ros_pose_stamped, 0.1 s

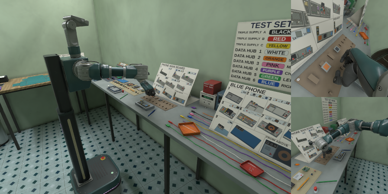R 559 -151 29, 9 -1 -100, 16 -99 3, 17, tips 17 24 106, 17 69 108, 6 43 75, -10 40 66, -22 39 59. Base. Camera -192 -1189 565, 51 76 -39, 82 -58 -5
pose: {position: {x: 0.5595, y: -0.1512, z: 0.0290}, orientation: {x: 0.996, y: 0.081, z: 0.044, w: 0.010}}
gripper: {position: 0.0169}
thumb: {thumb_x: 0.0174, thumb_y: 0.0243, thumb_z: 0.1063}
index: {index_x: 0.0172, index_y: 0.0692, index_z: 0.1077}
middle: {middle_x: 0.0061, middle_y: 0.0433, middle_z: 0.0745}
ring: {ring_x: -0.0100, ring_y: 0.0404, ring_z: 0.0662}
little: {little_x: -0.0215, little_y: 0.0392, little_z: 0.0594}
base: {forward: 0.0000, left: 0.0000, turn_left: 0.000}

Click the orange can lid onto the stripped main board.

pose: {position: {x: 0.5758, y: -0.1392, z: 0.0284}, orientation: {x: 0.999, y: -0.006, z: 0.046, w: 0.012}}
thumb: {thumb_x: 0.0174, thumb_y: 0.0238, thumb_z: 0.1071}
index: {index_x: 0.0173, index_y: 0.0687, index_z: 0.1076}
middle: {middle_x: 0.0061, middle_y: 0.0433, middle_z: 0.0747}
ring: {ring_x: -0.0100, ring_y: 0.0405, ring_z: 0.0664}
little: {little_x: -0.0206, little_y: 0.0393, little_z: 0.0594}
base: {forward: 0.0000, left: -0.0001, turn_left: 0.000}
